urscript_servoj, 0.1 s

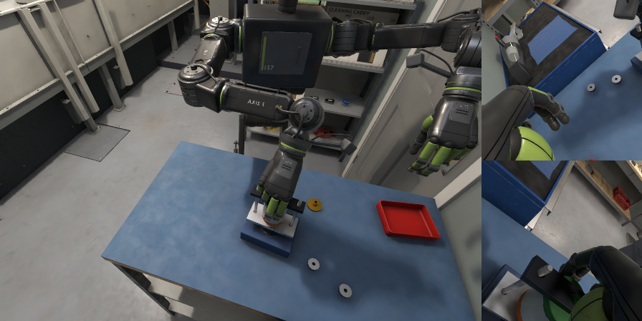R joints 88 11 -83 73 49 -96 79, 606 -55 155, -5 -9 -99, 92 -39 -1, 51, tips 15 13 124, 24 79 125, 6 79 125, -10 40 62, -21 39 56. L joints 118 53 -104 92 96 -62 17, 558 245 271, 0 0 -100, -92 39 0, 45, tips 15 -17 124, 24 -76 125, 6 -77 125, -10 -40 66, -21 -39 59. Torso joints 457. Base. Camera 908 -154 639, -67 2 -74, 0 100 2
servoj([1.5356, 0.1899, -1.4522, 1.2766, 0.8549, -1.6778, 1.3786]) # right
rq_move(119) # right
set_thumb([0.015, 0.013, 0.124]) # right
set_index([0.024, 0.079, 0.125]) # right
set_middle([0.006, 0.079, 0.125]) # right
set_ring([-0.010, 0.040, 0.062]) # right
set_little([-0.021, 0.039, 0.056]) # right
servoj([2.0524, 0.9276, -1.8225, 1.6099, 1.6801, -1.0779, 0.2993]) # left
rq_move(136) # left
set_thumb([0.015, -0.017, 0.124]) # left
set_index([0.024, -0.076, 0.125]) # left
set_middle([0.006, -0.077, 0.125]) # left
set_ring([-0.010, -0.040, 0.066]) # left
set_little([-0.021, -0.039, 0.059]) # left
set_torso([0.457])
set_base([0.000, 0.000, 0.0000])

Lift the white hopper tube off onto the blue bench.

rq_move(158) # right
set_thumb([0.016, 0.026, 0.123]) # right
set_index([0.023, 0.071, 0.125]) # right
set_middle([0.006, 0.072, 0.124]) # right
set_ring([-0.010, 0.040, 0.059]) # right
set_little([-0.021, 0.039, 0.054]) # right
rq_move(135) # left
set_middle([0.006, -0.076, 0.125]) # left
set_ring([-0.010, -0.040, 0.065]) # left
set_base([0.000, 0.000, 0.0003])
